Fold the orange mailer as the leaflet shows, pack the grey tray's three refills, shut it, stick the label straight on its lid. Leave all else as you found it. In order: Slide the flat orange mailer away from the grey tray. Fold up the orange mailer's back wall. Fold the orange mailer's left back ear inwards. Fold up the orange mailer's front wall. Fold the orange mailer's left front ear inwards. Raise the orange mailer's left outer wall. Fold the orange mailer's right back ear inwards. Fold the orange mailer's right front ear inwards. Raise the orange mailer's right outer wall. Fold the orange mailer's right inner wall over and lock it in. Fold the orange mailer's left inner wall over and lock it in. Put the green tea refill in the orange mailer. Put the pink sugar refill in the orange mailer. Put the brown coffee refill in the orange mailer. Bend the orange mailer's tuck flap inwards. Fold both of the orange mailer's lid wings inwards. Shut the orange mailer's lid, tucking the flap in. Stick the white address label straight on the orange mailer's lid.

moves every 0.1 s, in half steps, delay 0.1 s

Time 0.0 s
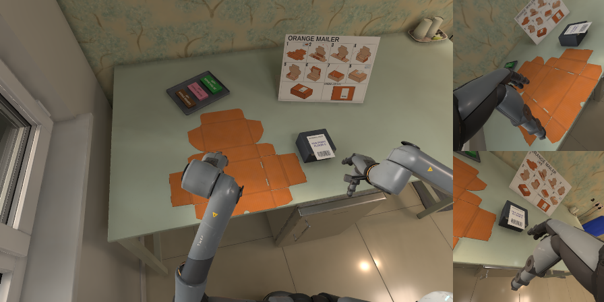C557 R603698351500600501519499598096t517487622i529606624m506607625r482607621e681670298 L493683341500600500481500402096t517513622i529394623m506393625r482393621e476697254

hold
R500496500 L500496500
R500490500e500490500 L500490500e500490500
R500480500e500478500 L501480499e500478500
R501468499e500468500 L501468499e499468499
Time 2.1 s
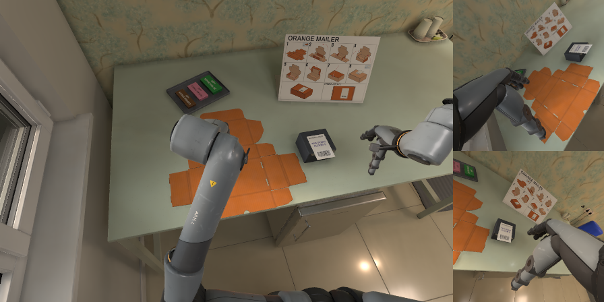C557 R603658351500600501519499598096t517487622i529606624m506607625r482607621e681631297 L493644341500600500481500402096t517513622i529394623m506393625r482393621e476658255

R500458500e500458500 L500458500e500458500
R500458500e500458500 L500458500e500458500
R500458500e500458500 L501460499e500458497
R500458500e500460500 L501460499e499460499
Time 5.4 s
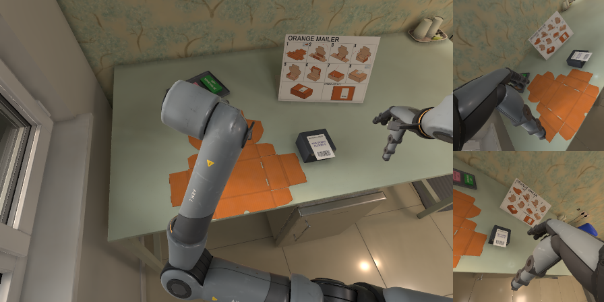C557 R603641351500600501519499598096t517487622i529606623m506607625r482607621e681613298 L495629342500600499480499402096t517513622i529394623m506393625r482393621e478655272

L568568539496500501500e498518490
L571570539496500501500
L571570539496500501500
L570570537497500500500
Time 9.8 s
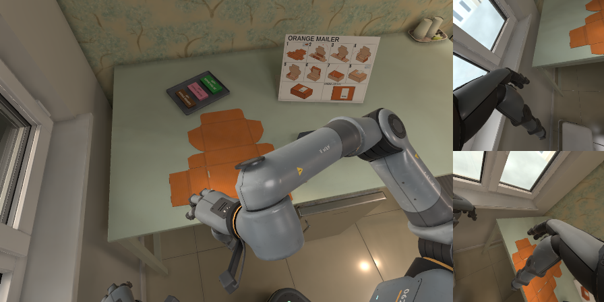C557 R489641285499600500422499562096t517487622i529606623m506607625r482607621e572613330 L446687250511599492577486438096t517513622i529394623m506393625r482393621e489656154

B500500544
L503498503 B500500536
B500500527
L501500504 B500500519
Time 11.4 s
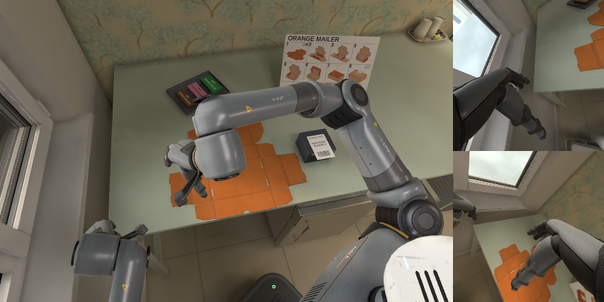C557 R475641332499600501436499577096t517487622i529606623m506607625r482607621e566613359 L426687307509599490563486423096t517513622i529394623m506393625r482393621e447656205

B563495420
B562495422
B560496426
B557496430
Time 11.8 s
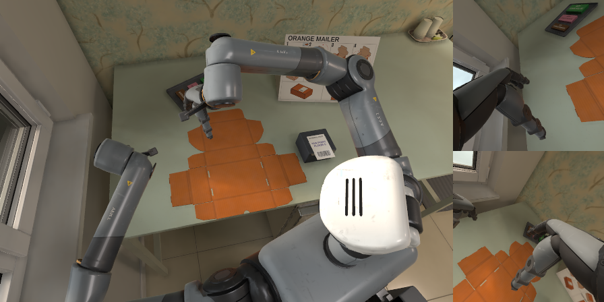C557 R483642375499600500456499590096t517487622i529606623m506607625r482607621e578613379 L429688362506599487543486411096t517513622i529394623m506393625r482393621e426656257

B552496435
B546497442
B538498453
B531498463
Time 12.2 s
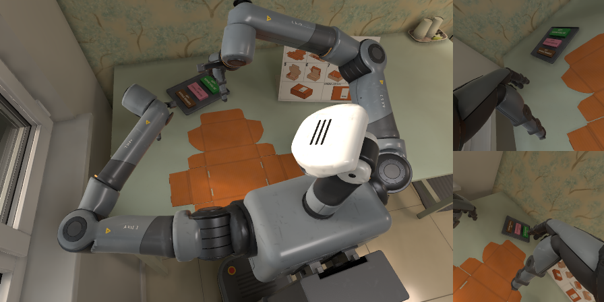C557 R495642406499600500473500596096t517487622i529606623m506607625r482607621e589614393 L440688403504599486526486405096t517513622i529394623m506393625r482393621e418656299

R500496489 L498496490 B523499472
B514499483
R497498492 L497498492
hold
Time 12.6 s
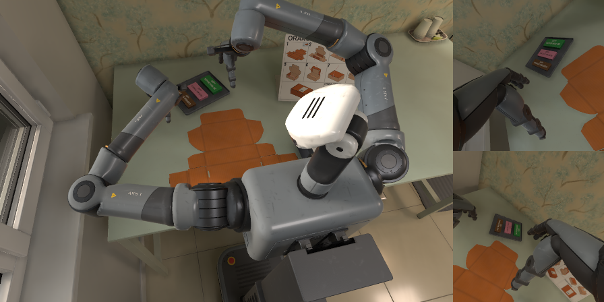C557 R500642415499600500478500598096t517487622i529606623m506607625r482607621e593614397 L444688415503599486521486403096t517513622i529394623m506393625r482393621e417656313

R498496490
hold
hold
hold
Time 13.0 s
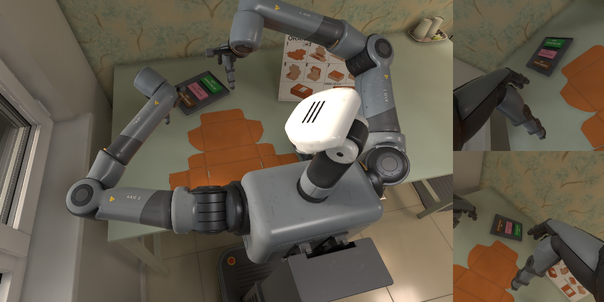C557 R500641413499600501478499598096t517487622i529606623m506607625r482607621e593613397 L444687413503599487521486403096t517513622i529394623m506393625r482393621e417656312

hold
hold
hold
hold
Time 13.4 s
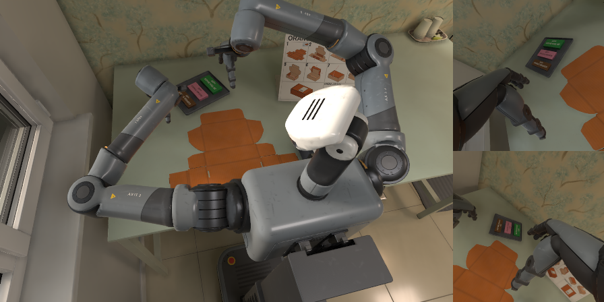C557 R500641414500600501478499598096t517487622i529606623m506607625r482607621e593613396 L444687414503599487521486403096t517513622i529394623m506393625r482393621e417656313

B499500500
B492500500
B479500501
B465500500
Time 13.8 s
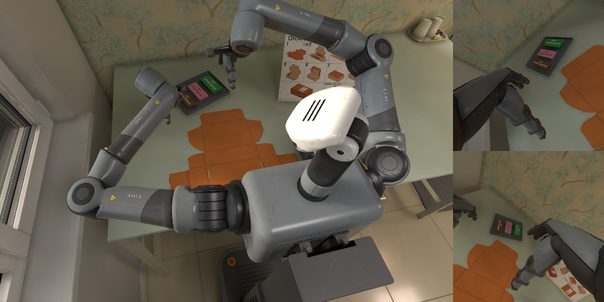C557 R500642412500600500477500597096t517487622i529606623m506607625r482607621e593613393 L444688411503599486522485403096t517513622i529394623m506393625r482393621e418656308

B454500497
B445501496
B439501497
B437501498
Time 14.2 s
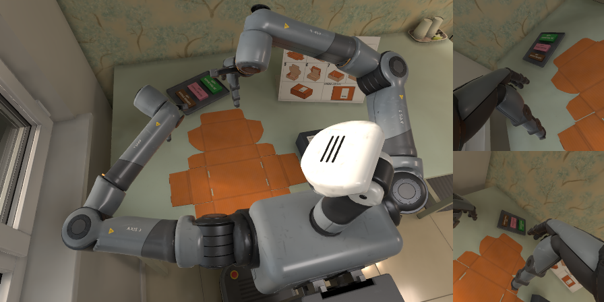C557 R505641387499600501477499597096t517487622i529606623m506607625r482607621e598613371 L449687387503599487522486403096t517513622i529394623m506393625r482393621e423656286

B440501499
B446501500
B455501501
B466501502
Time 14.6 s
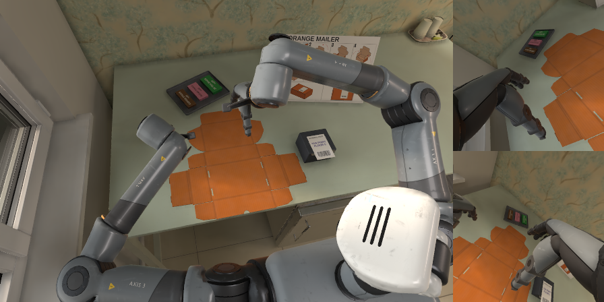C557 R510641364499600501478499597096t517487622i529606623m506607625r482607621e603613348 L454687364503599487522486403096t517513622i529394623m506393625r482393621e428656263

B479501502
hold
hold
hold
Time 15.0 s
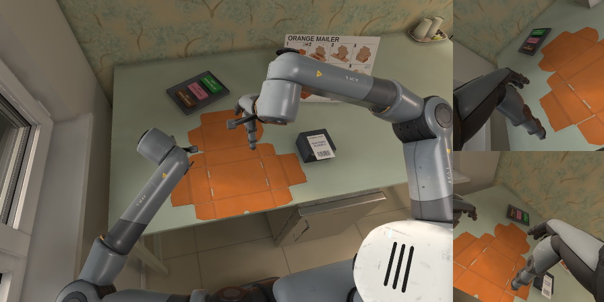C557 R512641359499600501477499597096t517487622i529606623m506607625r482607621e604613343 L456687359503599487522487403096t517513622i529394623m506393625r482393621e429656258

hold
hold
hold
hold
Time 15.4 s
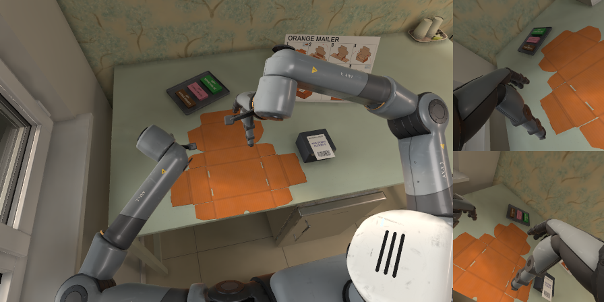C557 R511641360500600501477499597096t517487622i529606623m506607625r482607621e604613343 L455687359503599487522486403096t517513622i529394623m506393625r482393621e429656258

hold
hold
hold
B500500500
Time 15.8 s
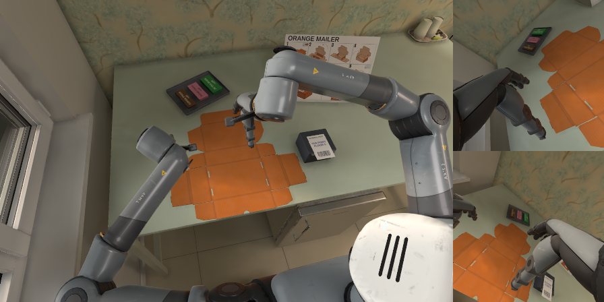C557 R511641360500600501477499597096t517487622i529606623m506607625r482607621e604613343 L455688360503599486522486403096t517513622i529394623m506393625r482393621e429656258

R503500497499502501500
R510504501494504500500
R517510508489506500500e513502501
R521518515483510500500e520500500
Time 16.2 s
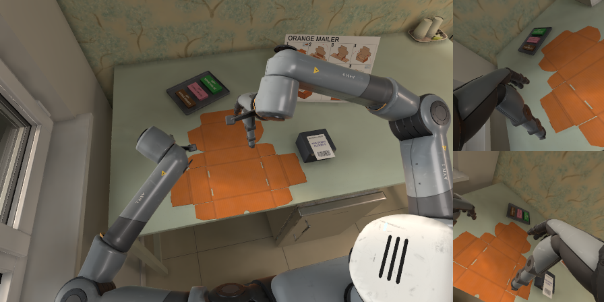C557 R513642360499600497480503598096t517487622i529606623m506607625r482607621e605614344 L455687359503599487522486403096t517513622i529394623m506393625r482393621e429656258

R526522517477514503500e521504501
R530524515472518506500e527510504
R526524511469520512500e530510504
R506522497464520523500e530514504
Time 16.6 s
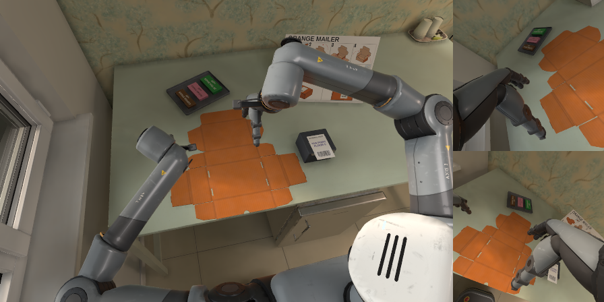C557 R518647363493597477491522597096t517487622i529606623m506607625r482607621e611615344 L455687359503599487522486403096t517513622i529394623m506393625r482393621e429656258

R471514475461518537500e524520507
R440502455460518550500e517526508
R423486442460518556500e513528510
R419470435453520560500e513532510
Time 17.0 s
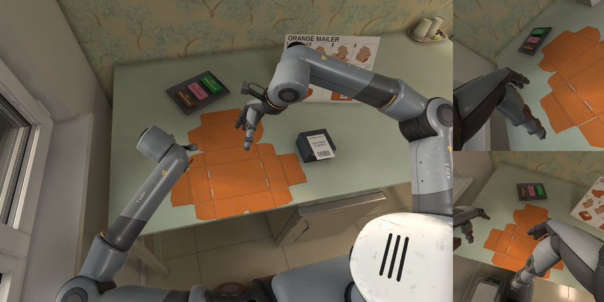C557 R506648354459579453492548588096t517487622i529606623m506607625r482607621e615620346 L455687359503599487522486403096t517513622i529394623m506393625r482393621e429656258

R421452434444524563500e513534510
R430436440434528562500e514536508
R441418448424532560500e514536508
R453406462416534560500e517542508
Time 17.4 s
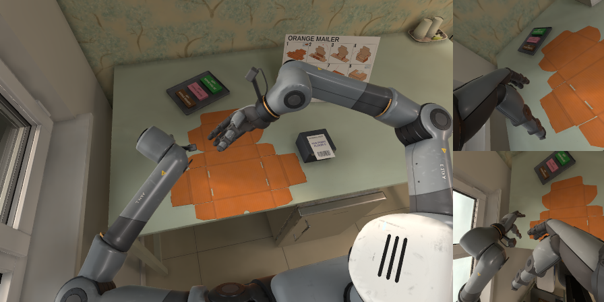C557 R490633340424526440479577560096t517487622i529606623m506607625r482607621e617627348 L455687359503599487522486403096t517513622i529394623m506393625r482393621e429656258

R467400482407536558500e518542507
R482396504396536555500e520546505
R498398528389534551500e518544504
R512410554383534548500e517546503
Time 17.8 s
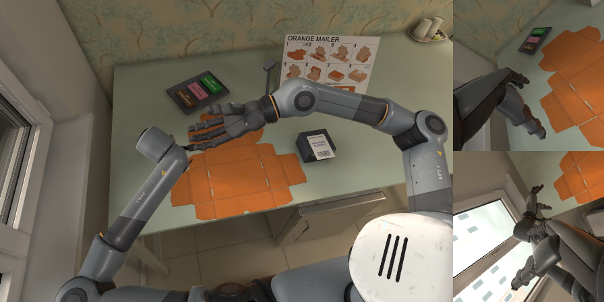C557 R485609341415457470454589503096t517487622i529606623m506607625r482607621e621636349 L455688359503599487522486403096t517513622i529394623m506393625r482393621e429656258

R526428576378534545500e521546501
R537452594373534544500
R547482607372532543500
R554512611372532543500
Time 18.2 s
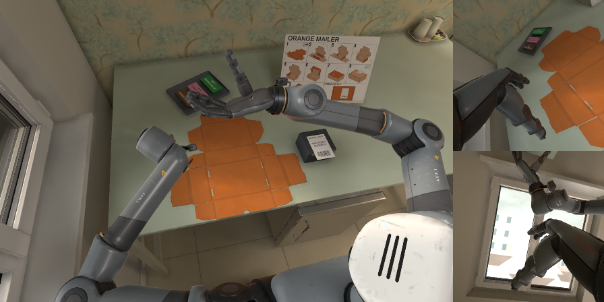C557 R492597363433439543426546451096t517487622i529606623m506607625r482607621e625644349 L455687359503599487522486403096t517513622i529394623m506393625r482393621e429656258

R561542610373532541500
R563568601377534540500
R568588591382536535500
R575594581389538534500
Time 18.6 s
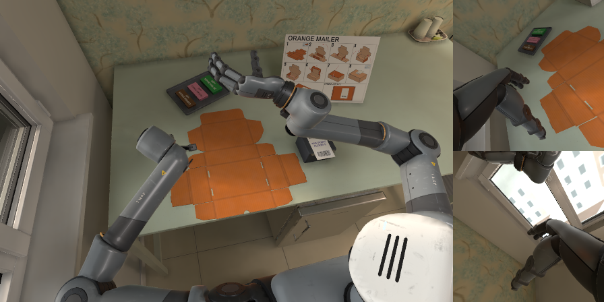C557 R506612387461490592411478460096t517487622i529606623m506607625r482607621e629654347 L455687359503599487522486403096t517513622i529394623m506393625r482393621e429656258

R589594575396544535500
R597590564404548532500
R598588548411550525500
R595590531418548521500
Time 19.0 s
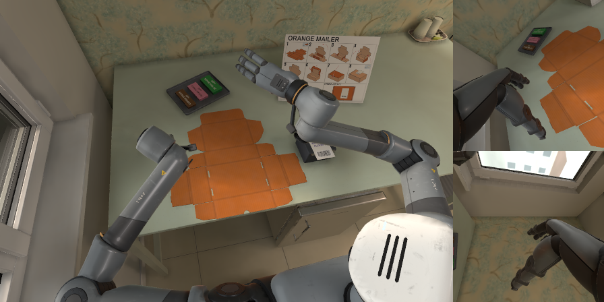C557 R526634402487552584416449518096t517487622i529606623m506607625r482607621e633661345 L455687359503599487522486403096t517513622i529394623m506393625r482393621e429656258

R591594513422546519500
R585598499425546516500e521516487
R578598489428548514500e517516488
R570598482432548512500e514520489
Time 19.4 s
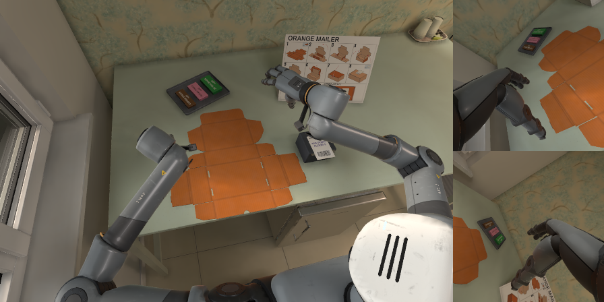C557 R545657402500589546437465569096t517487622i529606623m506607625r482607621e638665342 L455687359503599487522486403096t517513622i529394623m506393625r482393621e429656258

R563590478439546511500e513522487
R556578474446542506500e511518489
R549566470453536502500
R542552471463530500500
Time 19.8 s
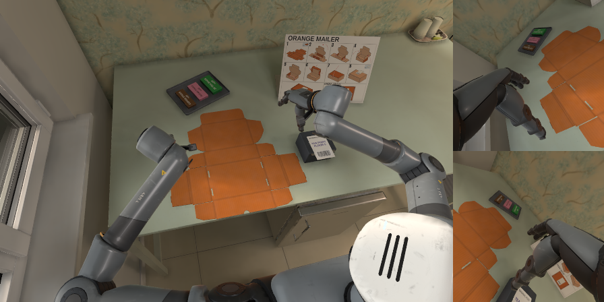C557 R557675395503600506464496593096t517487622i529606623m506607625r482607621e641670339 L455687359503599487522486403096t517513622i529394623m506393625r482393621e429656258

R532540476470526499500
R524528481479520499500
R517518486484512499500
R510510493490506499500
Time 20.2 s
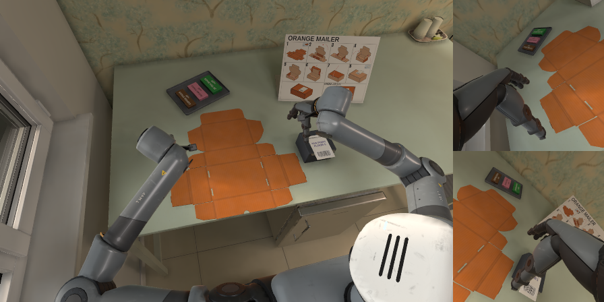C557 R563681390503599488478512597096t517487622i529606623m506607625r482607621e642672338 L455687359503599487522486403096t517513622i529394623m506393625r482393621e429656258

hold
hold
hold
R500506500 L500504503
R500538500 L502532513
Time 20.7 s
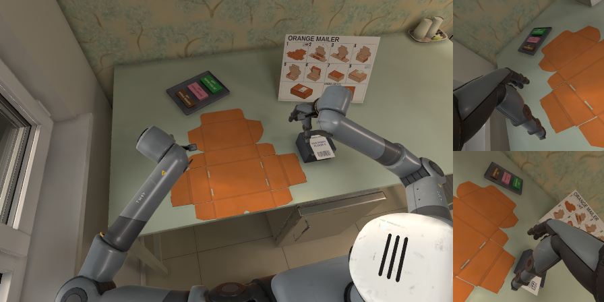C557 R564682390503599486479514597096t517487622i529606623m506607625r482607621e642672338 L455687359503599487522486403096t517513622i529394623m506393625r482393621e429656258

R500574503 L502562524
R500594506 L500576531500502500500
R499596507 L499580533
R499594504e511530477 L499578533
